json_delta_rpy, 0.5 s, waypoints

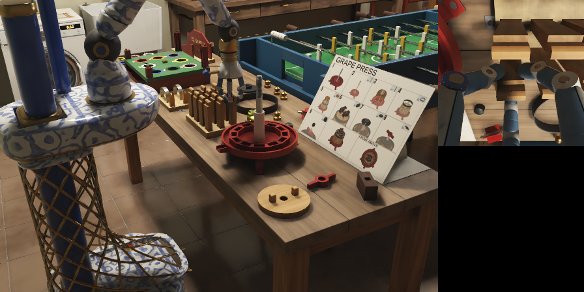R 467 -78 118, 1 0 -100, 54 84 0, 22, tips 0 -18 147, 16 9 147, -19 11 149. Base. Camera -286 -1427 707, 41 80 -45, 88 -48 -4

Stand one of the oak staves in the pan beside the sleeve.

{"arm": {"grip": 0.04, "thumb": {"thumb_x": 0.0, "thumb_y": 1.9, "thumb_z": -1.0}, "index": {"index_x": -5.5, "index_y": -0.8, "index_z": -2.1}, "middle": {"middle_x": 6.0, "middle_y": -3.0, "middle_z": -1.5}}}
